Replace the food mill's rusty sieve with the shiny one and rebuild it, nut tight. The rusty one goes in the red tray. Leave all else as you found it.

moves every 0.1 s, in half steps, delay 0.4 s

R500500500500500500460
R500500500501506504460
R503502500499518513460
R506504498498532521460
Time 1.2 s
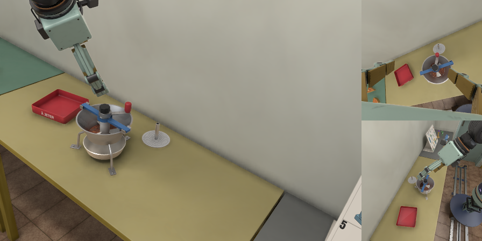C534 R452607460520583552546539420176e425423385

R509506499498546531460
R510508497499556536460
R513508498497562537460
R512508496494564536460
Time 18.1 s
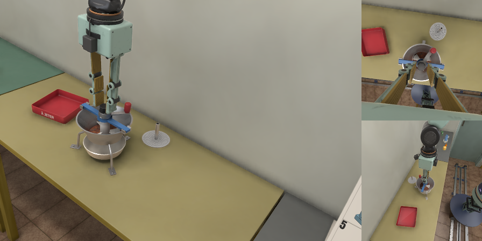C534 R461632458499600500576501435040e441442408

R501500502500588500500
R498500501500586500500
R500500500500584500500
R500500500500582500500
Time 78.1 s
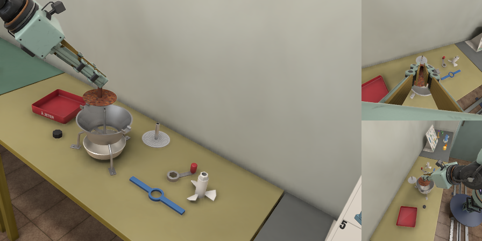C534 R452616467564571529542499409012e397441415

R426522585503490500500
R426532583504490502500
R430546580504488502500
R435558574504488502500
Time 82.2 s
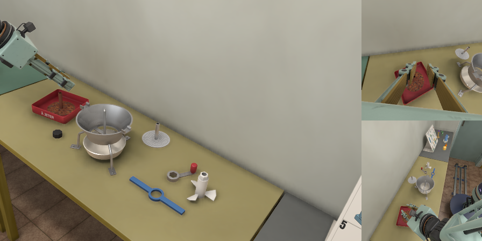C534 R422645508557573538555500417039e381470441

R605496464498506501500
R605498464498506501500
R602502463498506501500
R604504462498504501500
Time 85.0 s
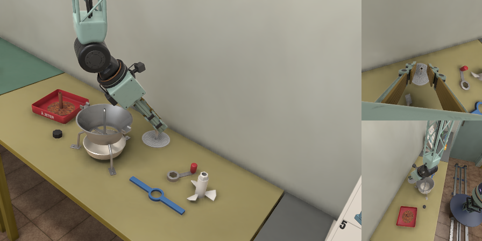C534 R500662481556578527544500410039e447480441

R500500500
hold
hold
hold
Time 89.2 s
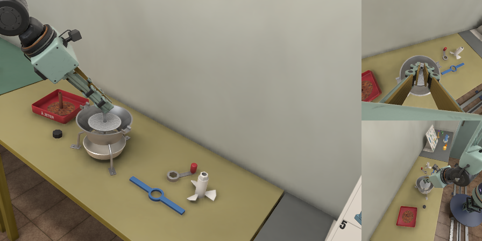C534 R461637458558578524539499408012e411455430

hold
hold
R500508500498500501526
hold
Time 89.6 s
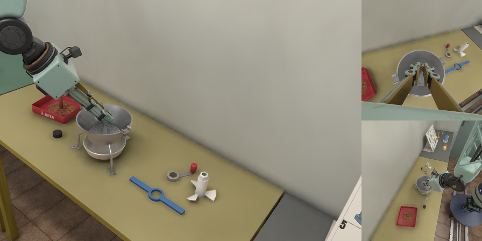C534 R461645458558578525540500408012e412461434

hold
hold
R503502500
hold
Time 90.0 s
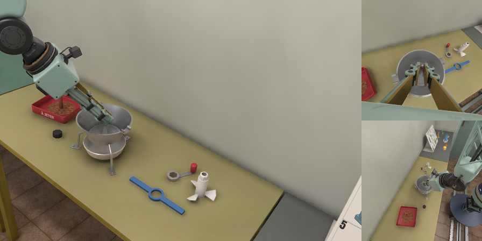C534 R461645458558578525540500408012e412461434

R500488500
R500470500
R502442499
R506418495500502500500
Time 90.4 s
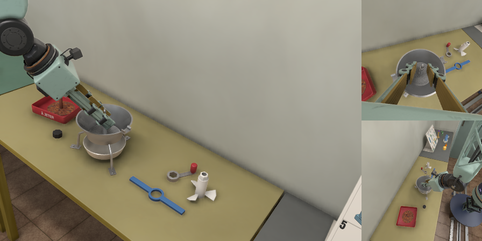C534 R461646458557578525540499408038e412462435

R517408490502504499517
R530414483
R548436478500504500500
R565454468499504498500
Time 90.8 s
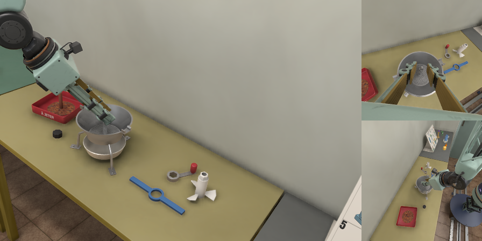C534 R461638458557578525540500408038e412451426

R582476460500504497500
R595490454500504497500
R600498450
R601500449500504497500
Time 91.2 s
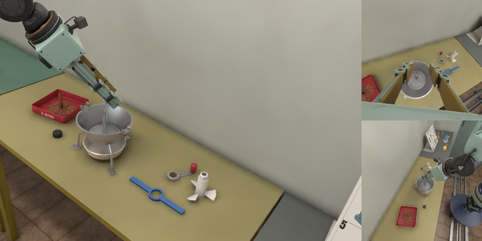C534 R468621454558578524538500408055e417439411

R602502446
R603504448500504497500
R601508449499504496500
R600514450499504496500
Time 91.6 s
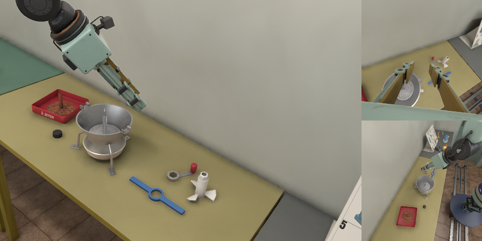C534 R488619445558578523536500407055e434437404

R598526451500506497500
R596538453500506497500
R587554457
R575568461499504496500
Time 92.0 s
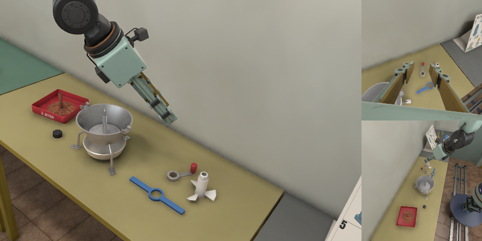C534 R509620434559578522535500406055e451439398

R559580469501506494500
R539590482
R520582490500504497500
R508564497
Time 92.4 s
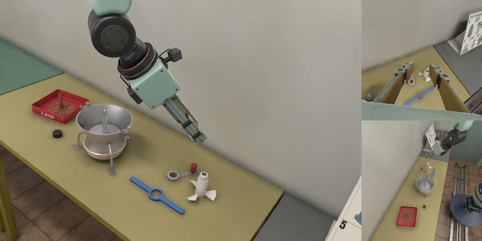C534 R528629425560577521532500405055e471448397

R500538497
hold
R500504500
hold
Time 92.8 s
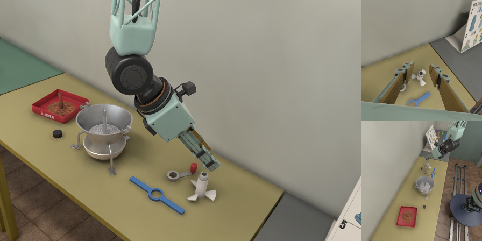C534 R536646421562576519529500404055e484465406

hold
R498520501
R498538501500498500500
R500554503
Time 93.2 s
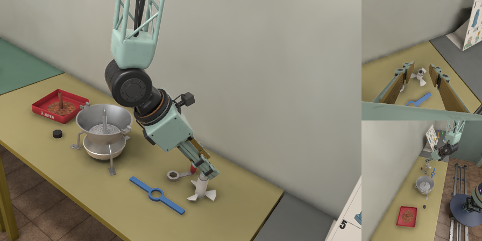C534 R536649421562576519529500404055e485467407

R500552500
R497544500
R499532498500498500500
R499516498
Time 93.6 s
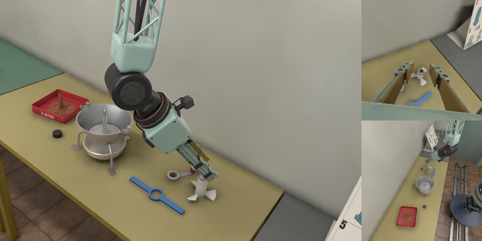C534 R536654421562576519530500405055e488474411

R500506500
hold
R500500500500500500460
R500500500500500500460
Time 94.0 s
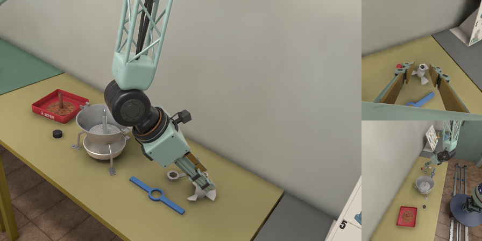C534 R535662421562576520531500405055e492481414

R500500500500500500460
R500500500500500500460
R500500500500500500468
hold
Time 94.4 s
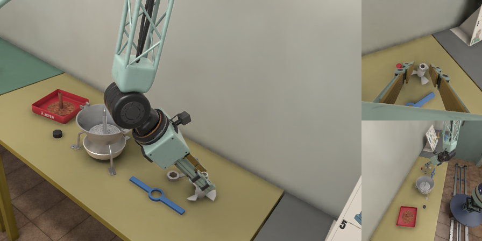C534 R535663421562576520531500405052e492481414

hold
hold
R500480500
R498456501
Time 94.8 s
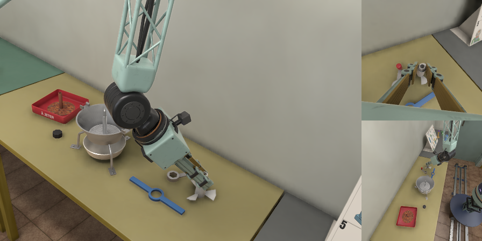C534 R535663421562576520531500405028e492481414

R492424503
R486404508498498501500
R473394514498496501500
R460396519500496500500
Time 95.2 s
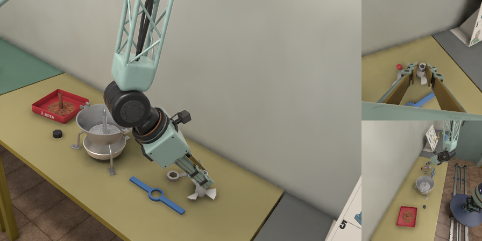C534 R535659421562576520531500405028e490477412

R445406530500496500500
R431416535500496500500
R419428541
R412442546502496499500
